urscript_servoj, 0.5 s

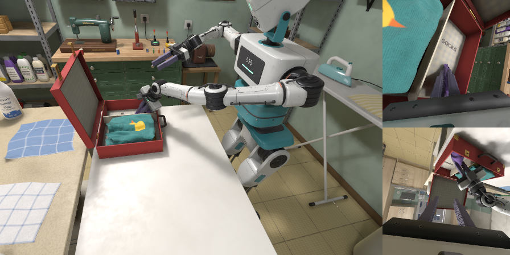R joints 80 98 -85 137 39 -25 -127, 499 -290 262, 88 33 -34, -35 94 1, 50. L joints 78 -17 -100 39 -97 40 93, 607 -224 31, 37 -48 -80, 42 -68 60, 10. Torso joints 345. Base. Camera 618 729 681, -24 -74 -63, -96 26 7
servoj([1.3907, 1.7024, -1.4787, 2.3961, 0.6720, -0.4292, -2.2116]) # right
rq_move(156) # right
servoj([1.3625, -0.2907, -1.7501, 0.6806, -1.6872, 0.6937, 1.6151]) # left
rq_move(235) # left
set_torso([0.345])
set_base([0.000, 0.000, 0.0000])

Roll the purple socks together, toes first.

servoj([1.3904, 1.7020, -1.4779, 2.3962, 0.6739, -0.4302, -2.2129]) # right
servoj([1.3606, -0.3047, -1.7431, 0.6551, -1.6783, 0.6984, 1.5971]) # left
rq_move(195) # left
